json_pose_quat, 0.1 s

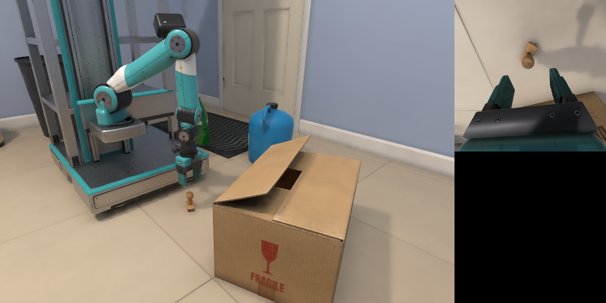R 471 67 137, 0 0 -100, -17 98 0, 65. Camera 1333 -479 674, -70 60 -39, 65 76 0
{"arm": {"position": [0.471, 0.067, 0.137], "rotation": [0.001, 0.088, -0.996, 0.002], "gripper": 0.065}}

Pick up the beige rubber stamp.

{"arm": {"position": [0.471, 0.067, 0.126]}}
